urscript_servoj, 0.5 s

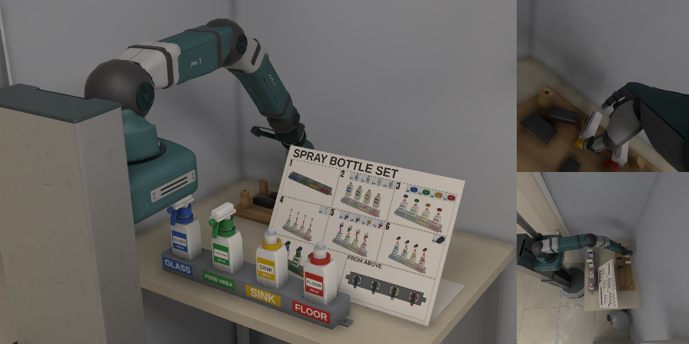R joints -7 82 57 4 10, 773 114 93, 0 10 -99, 100 -1 0, 46, tips 16 5 125, 15 89 126, 6 44 74. Torso joints 864. Base. Camera -832 -942 889, 75 55 -38, 58 -81 -4
servoj([-0.1291, 1.4253, 0.9903, 0.0750, 0.1739])
rq_move(134)
set_thumb([0.016, 0.005, 0.125])
set_index([0.015, 0.089, 0.126])
set_middle([0.006, 0.044, 0.074])
set_torso([0.864])
set_base([0.000, 0.000, 0.0000])

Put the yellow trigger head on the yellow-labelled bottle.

servoj([-0.1294, 1.4786, 0.9386, 0.0712, 0.1744])
rq_move(142)
set_thumb([0.016, 0.009, 0.125])
set_index([0.015, 0.085, 0.126])
set_middle([0.006, 0.043, 0.073])
